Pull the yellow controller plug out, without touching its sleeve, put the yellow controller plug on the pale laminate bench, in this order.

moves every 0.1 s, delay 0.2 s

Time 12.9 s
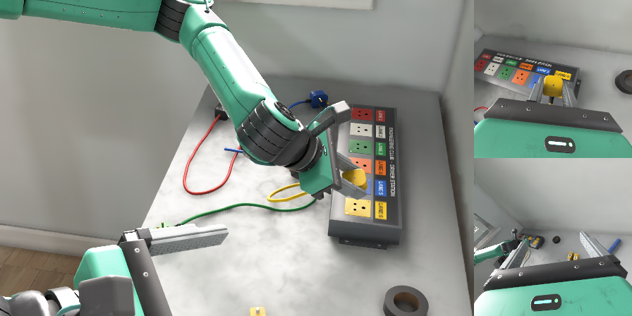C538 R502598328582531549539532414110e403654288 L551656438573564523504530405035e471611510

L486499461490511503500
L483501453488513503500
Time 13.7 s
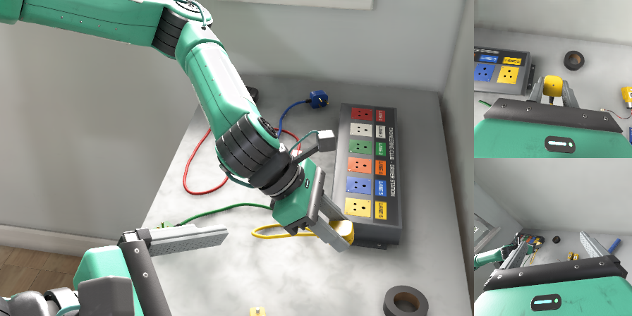C538 R502598328582531549539532414110e403654288 L541663407569570483474503404035e470619503

L497520497
L499513500
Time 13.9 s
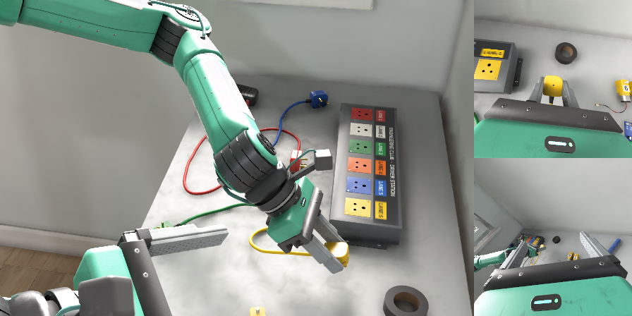C538 R502598328582531549539532414110e403654288 L540669404567571480471500404035e469622502

L499506501
L499501501
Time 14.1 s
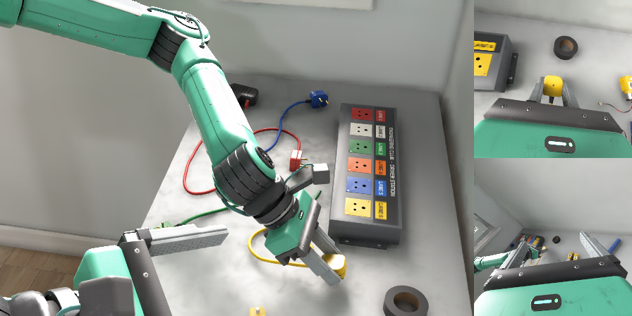C538 R502598328582531549539532414110e403654288 L539673403568571480471500404035e469624501

hold
hold
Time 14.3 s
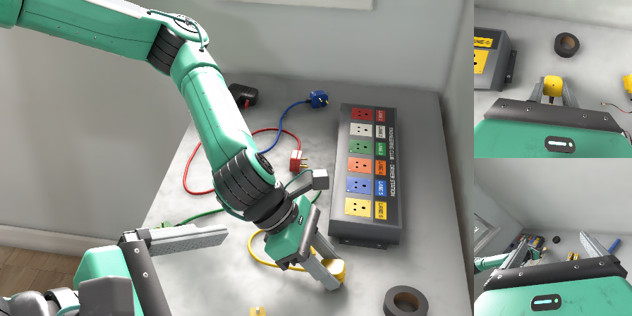C538 R502598328582531549539532414110e403654288 L539675403568571480471500404035e469624501

L499499501500500499540
L499499501500500499540
L499499501499500500537
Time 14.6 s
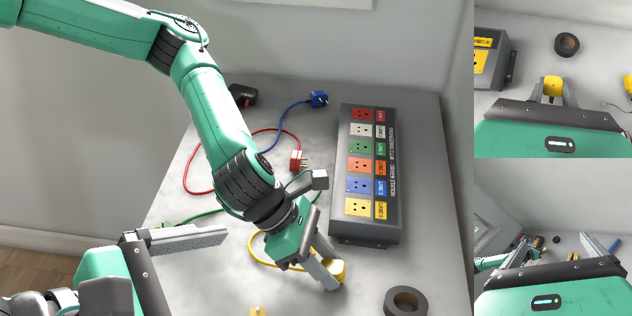C538 R502598328582531549539532414110e403654288 L539674403568571480471500404043e469625501

hold
L500499501500500500500
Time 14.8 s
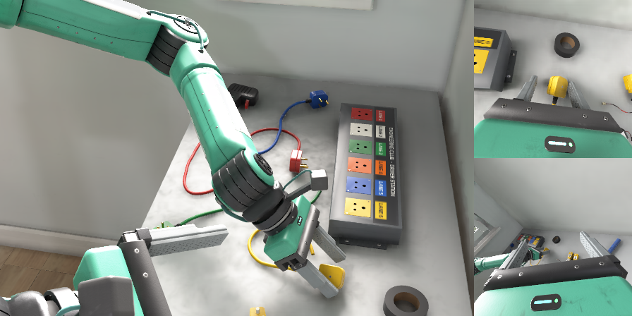C538 R502598328582531549539532414110e403654288 L539674403568570479471500404078e468625501

hold
L497493501
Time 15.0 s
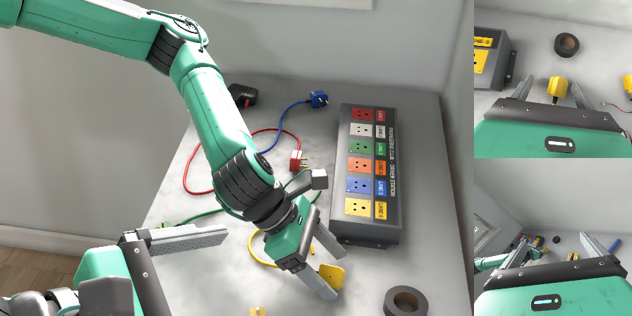C538 R502598328582531549539532414110e403654288 L539675403568571479471500404080e468625501

L493483502
L488471504e503487509
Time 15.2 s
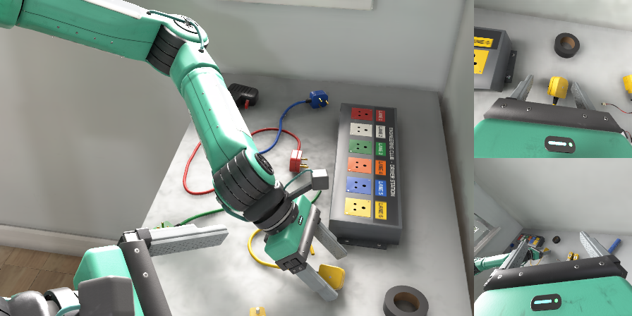C538 R502598328582531549539532414110e403654288 L539674403568571480471500404080e469624501

L481463507e503484513
L475460508e502484515
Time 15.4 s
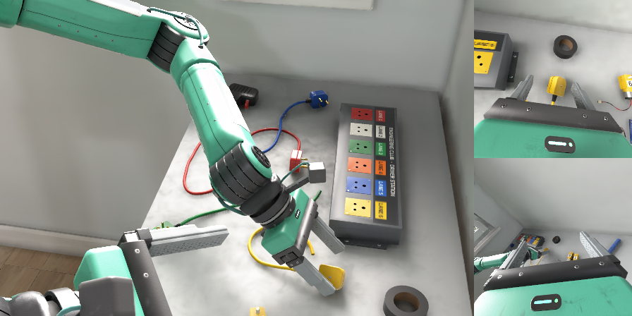C538 R502598328582531549539532414110e403654288 L537668404568570479471500404080e469622503

L471461510
L471466509
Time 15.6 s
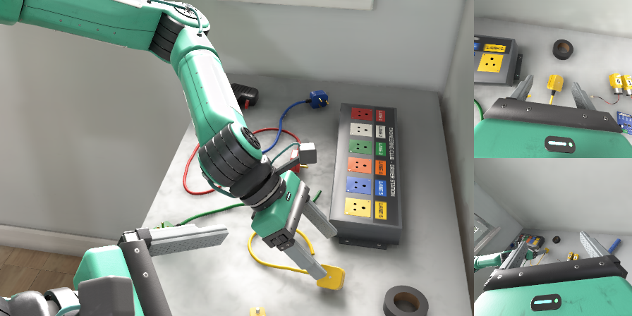C538 R502598328582531549539532414110e402654288 L533662405568570479471500404080e469620505

L475474508
L483484506
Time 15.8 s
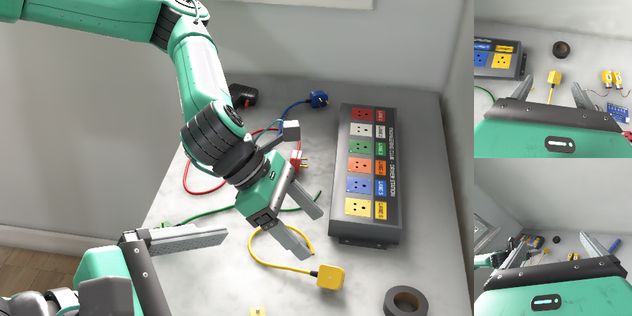C538 R502598328582531549539532414110e403654288 L526652407568570479471500404080e469616510

L492493503
hold
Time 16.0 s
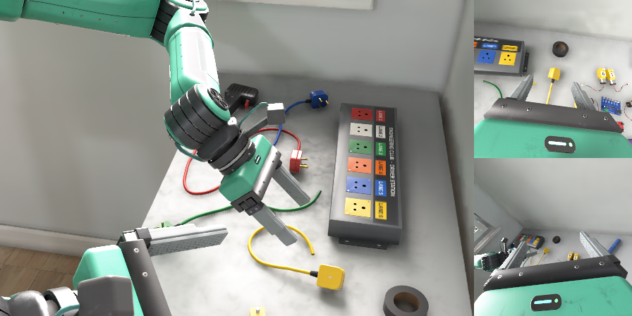C538 R502598328582531549539532414110e403654288 L522648409568570479471500404080e469615512

hold
hold
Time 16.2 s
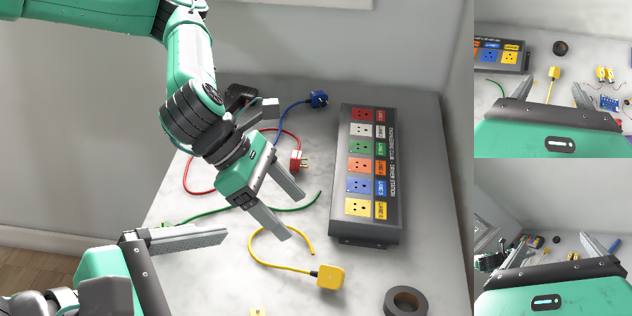C538 R502598328582531549539532414110e403654288 L522648409568570479471500404080e469615512

hold
hold
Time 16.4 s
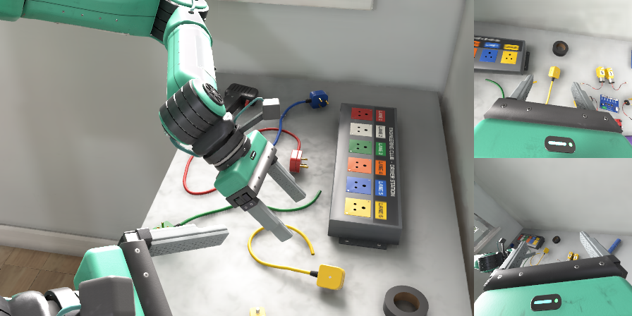C538 R502598328582531549539532414110e403654288 L522648409568570479471500404080e469615512

hold
hold
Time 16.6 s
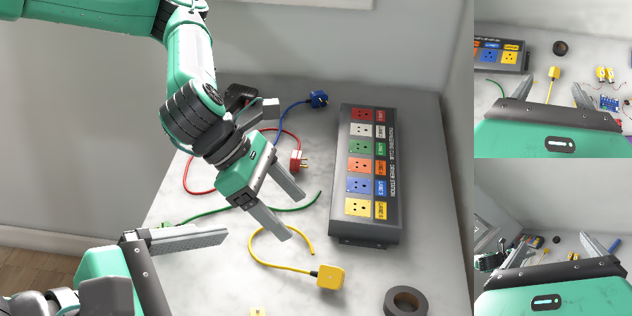C538 R502598328582531549539532414110e403654288 L522648409568570479471500404080e469615512

hold
hold
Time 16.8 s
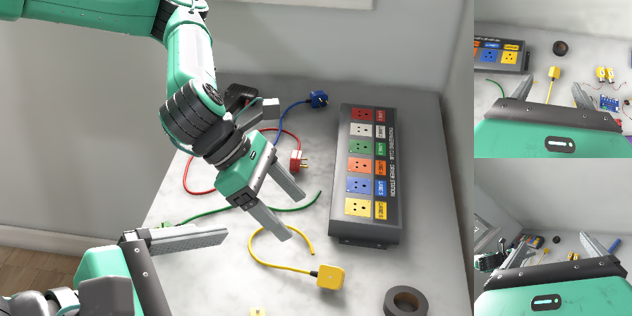C538 R502598328582531549539532414110e403654288 L522648409568570479471500404080e469615512

done
